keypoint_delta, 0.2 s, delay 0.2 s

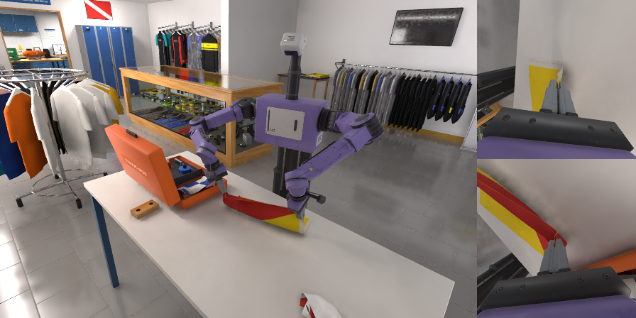R -57 654 1093, 36 93 0, -91 35 -24, 2. L 268 655 906, 24 93 30, -58 38 -72, 6. Base. Camera 776, 1 41 91, 100 -2 0

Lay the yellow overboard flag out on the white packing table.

R471560438486505506494501510 L467560445505499501498504491 B500500500
